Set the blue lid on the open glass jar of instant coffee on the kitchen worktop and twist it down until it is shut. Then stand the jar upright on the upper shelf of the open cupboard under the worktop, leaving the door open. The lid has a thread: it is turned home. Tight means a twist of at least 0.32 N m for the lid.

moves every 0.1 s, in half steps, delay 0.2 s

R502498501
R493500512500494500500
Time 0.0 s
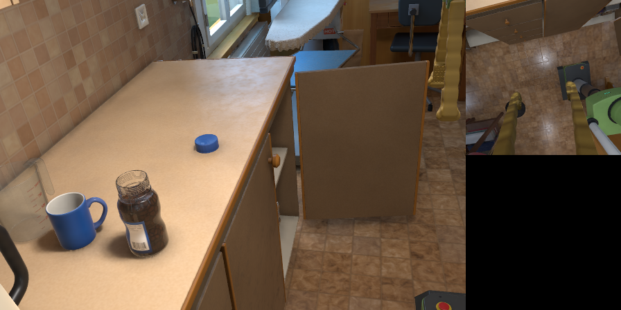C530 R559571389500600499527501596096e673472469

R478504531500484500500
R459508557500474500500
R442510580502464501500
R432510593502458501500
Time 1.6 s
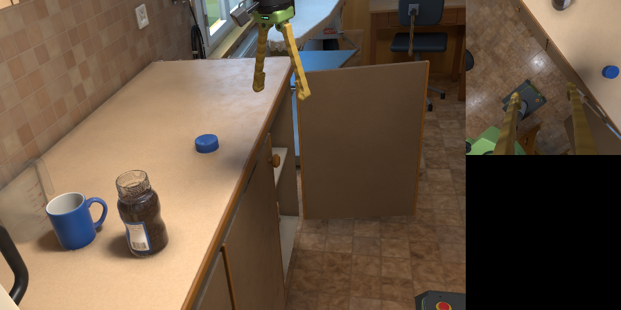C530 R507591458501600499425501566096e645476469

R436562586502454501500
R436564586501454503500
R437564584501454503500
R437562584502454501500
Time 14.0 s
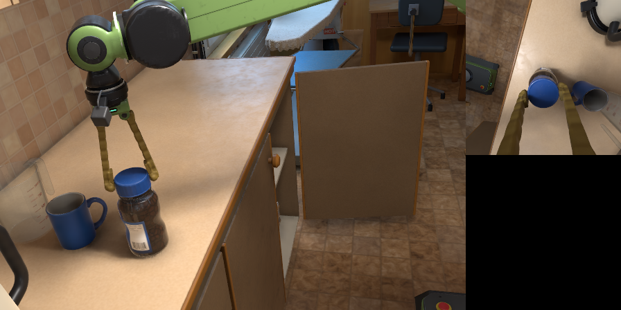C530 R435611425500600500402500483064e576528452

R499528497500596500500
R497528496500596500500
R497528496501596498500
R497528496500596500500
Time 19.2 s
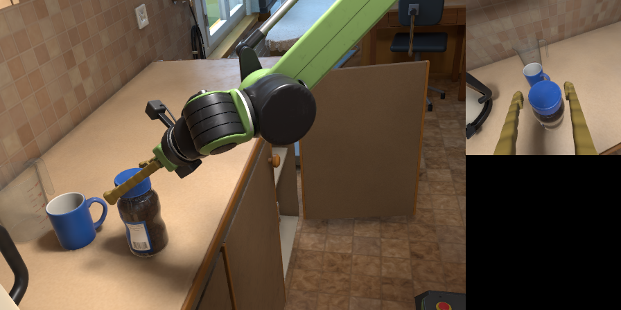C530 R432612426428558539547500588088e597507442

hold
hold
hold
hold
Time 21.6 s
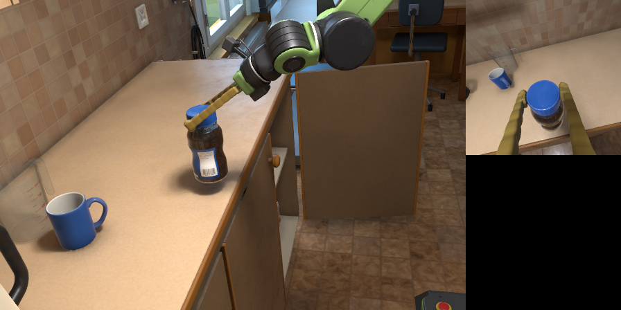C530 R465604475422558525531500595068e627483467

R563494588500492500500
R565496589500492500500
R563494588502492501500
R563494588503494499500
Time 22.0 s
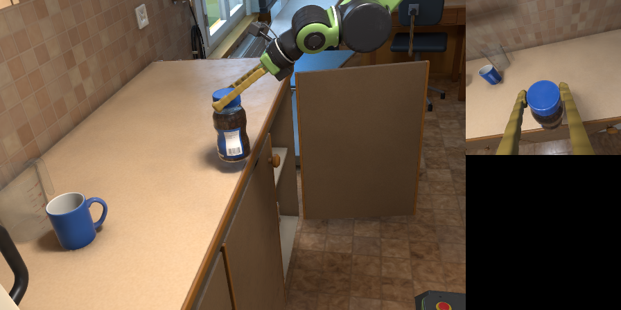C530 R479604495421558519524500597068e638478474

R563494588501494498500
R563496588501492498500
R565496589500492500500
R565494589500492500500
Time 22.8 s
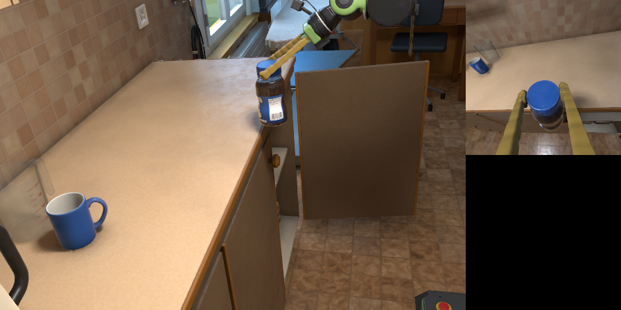C530 R507603534419558509511500599068e654475484

R564500591501492498500
R560506589501492498500
R556522589501492498500
R550538586501494498500
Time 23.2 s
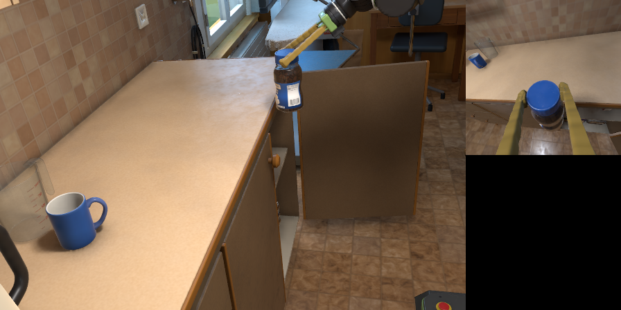C530 R520604554418557503504500600068e657475489

R542556581501494498500
R533570571501494498500
R526582565499494497500
R518588558500494496500
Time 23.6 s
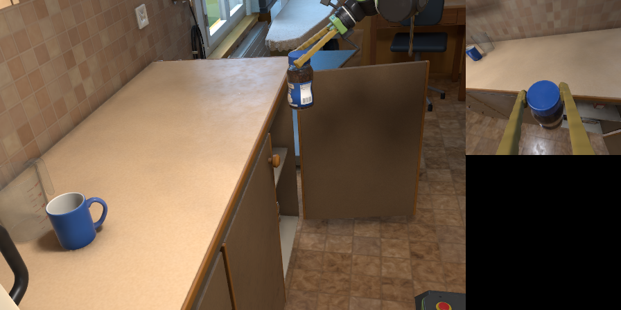C530 R531614573418557498498500600068e651478502

R516590553502496497500
R517590551501496498500
R518590554499494497500
R515590554499494497500
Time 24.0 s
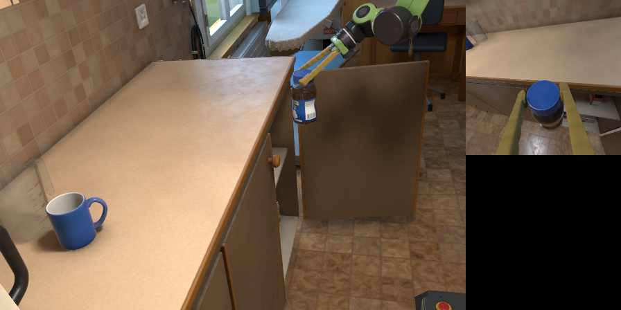C530 R534635585418557495494499600068e640489524

R516590553499496497500
R517588551501496498500
R518588554501496498500
R516588553499494497500
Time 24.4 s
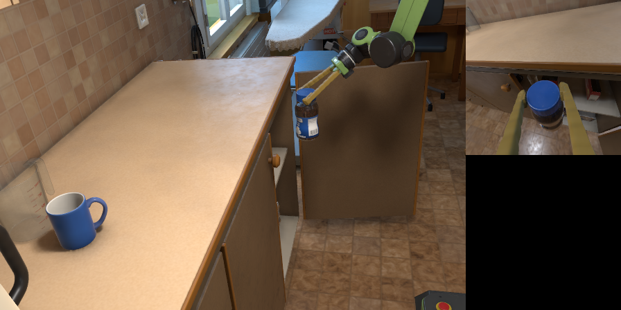C530 R537656597418557492490500600068e631506544

R516588553499494497500
R516588553501496498500
R516586553501496498500
R515582547501496498500
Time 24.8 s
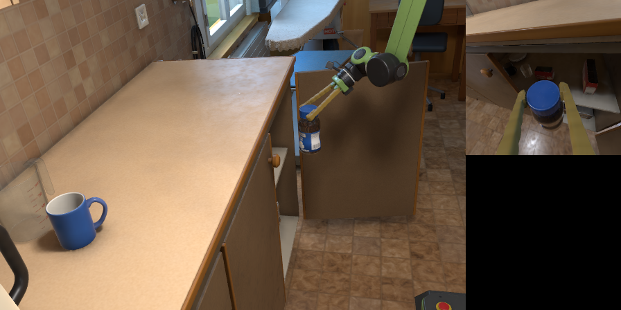C530 R540677609419557488486500599068e628524561

R513564537501496498500
R510544526
R506520515
R504502505
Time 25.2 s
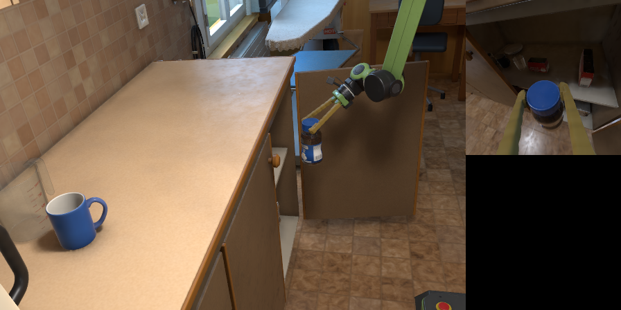C530 R543694619419557486483500599068e627542573

hold
hold
hold
hold
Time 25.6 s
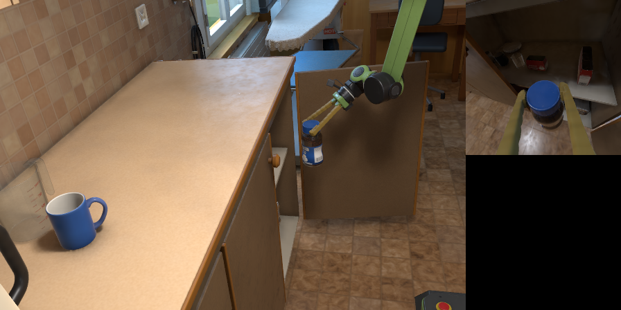C530 R543696620420558486483500599068e627545575

R502496501
R502506501e486528501
R503522499e487544502
R503534499e487556502
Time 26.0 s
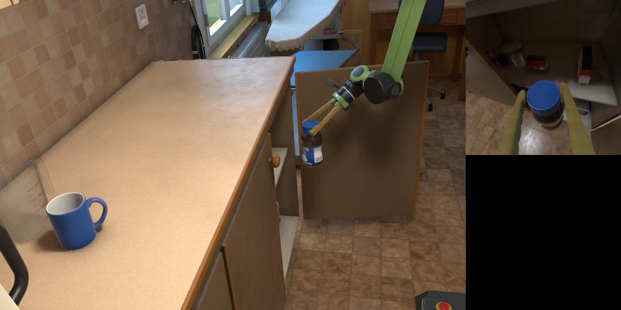C530 R543696620420558486483500599068e627545575

R503536499e486556504
R503528499e485548503
R503514499
hold
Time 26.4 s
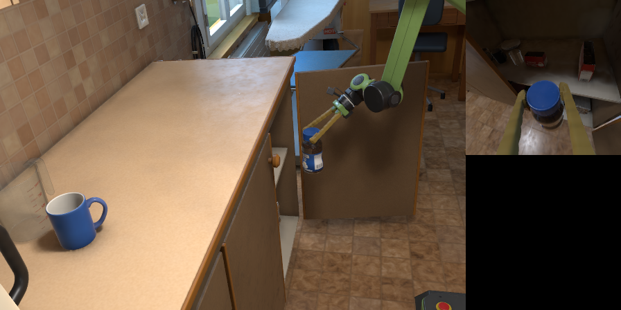C530 R543704620420558486483500599068e627553574

hold
hold
hold
R481498496
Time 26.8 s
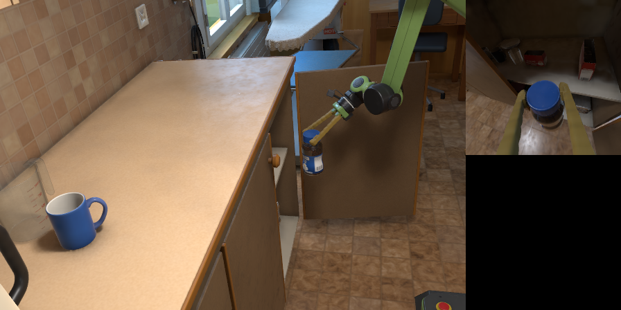C530 R543706620420558486483500599068e627555575

R457500492
R433504485
R418506483
R410506481
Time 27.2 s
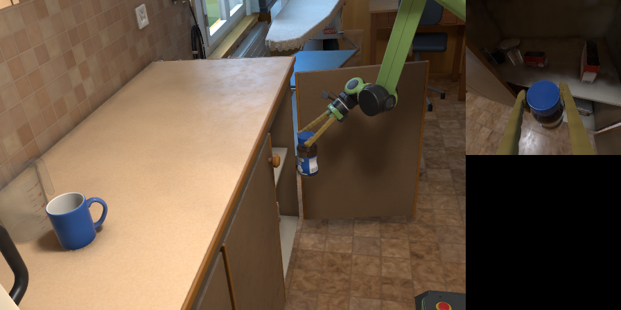C530 R536706619420558486483500599068e624556574

R410506481
R410506481
R408506480
R408506480
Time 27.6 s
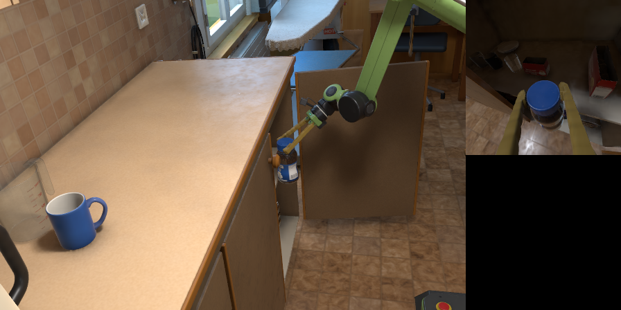C530 R516709615420558486483500599068e613560569

R410506481
R419508484
R432512487
R461518492
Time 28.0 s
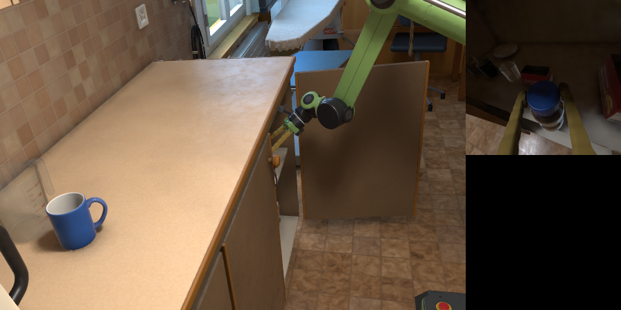C530 R495712611420558486483500598068e602566563

R486518497
R502508501
hold
hold
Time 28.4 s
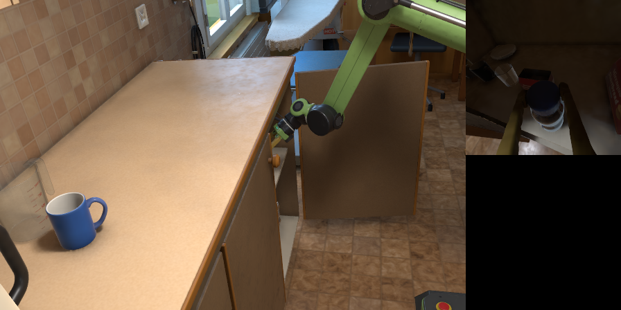C530 R487716610419558486483500599068e597572561

R502500501
R500500500500498500520
hold
hold
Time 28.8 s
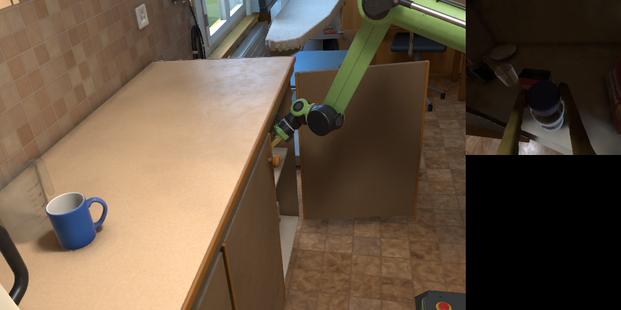C530 R487716610419558486483500599068e597572561

hold
hold
hold
R506496501
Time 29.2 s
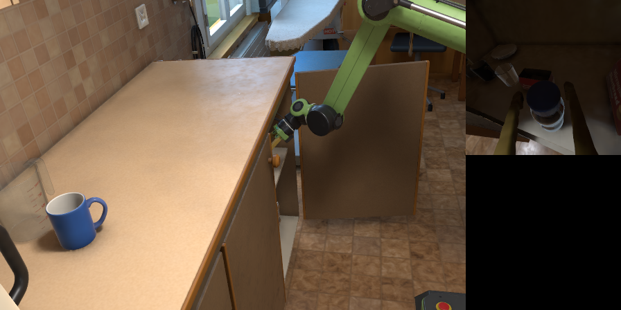C530 R487716610420558485482500598088e597572561

R523494504
R543488508
R568482513
R585480516
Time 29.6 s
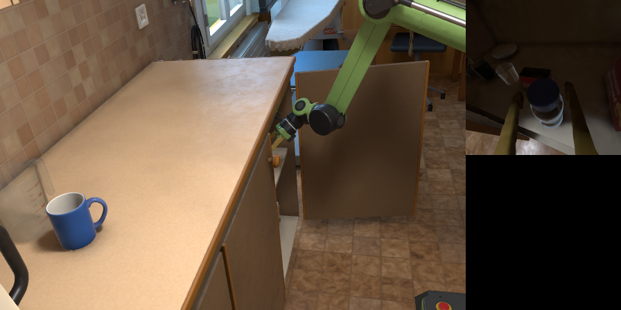C530 R490715610419558486482500598088e597572562

R597478520
R599478519
R596478517
R590480516
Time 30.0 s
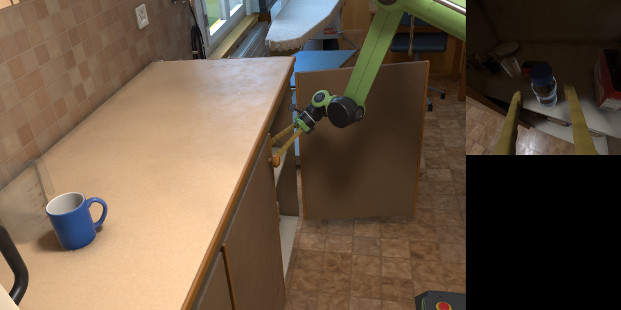C530 R510711614419557486483500599088e606565566

R571484512
R550488510
R525494505
hold
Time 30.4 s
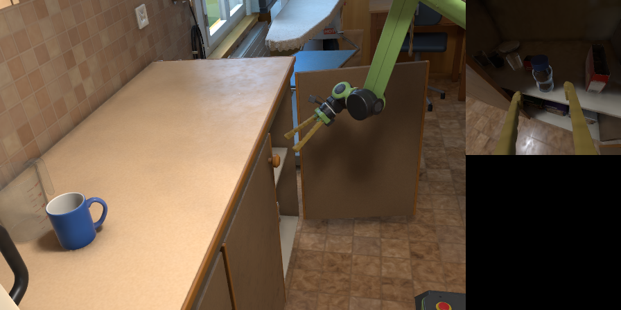C530 R527707617419557486483500598088e617559571

hold
hold
hold
hold
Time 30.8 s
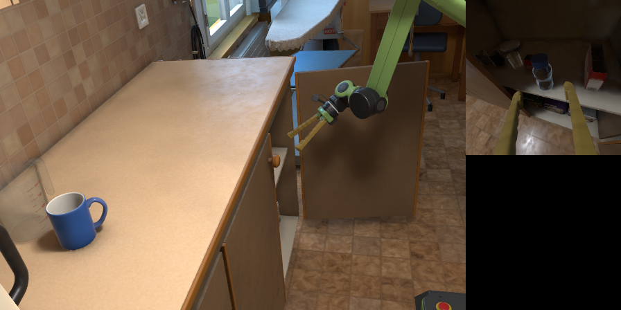C530 R529707617420558486482500598088e619558571

hold
hold
hold
hold
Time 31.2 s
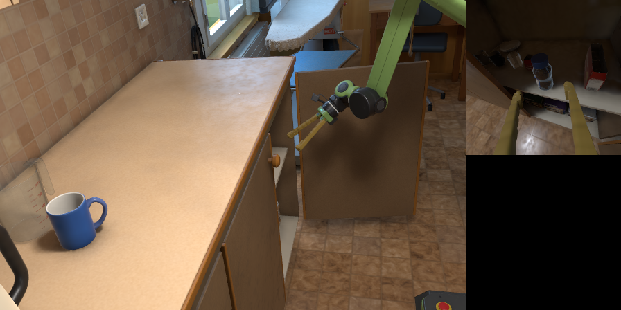C530 R529707617420558486482500598088e619558571

hold
hold
hold
hold
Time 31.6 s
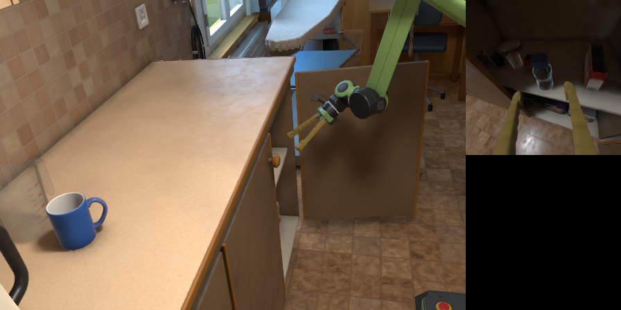C530 R529707617420558486482500598088e619558571

hold
hold
hold
hold
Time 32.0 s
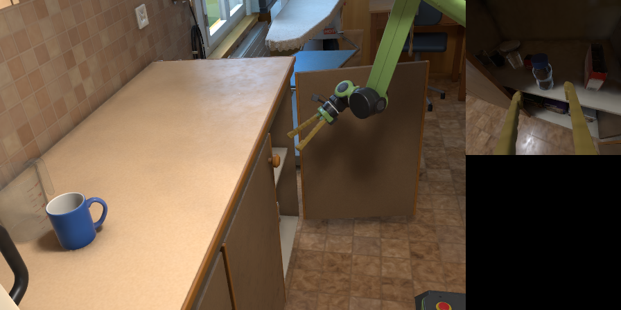C530 R529707617420558486482500598088e619558571

done
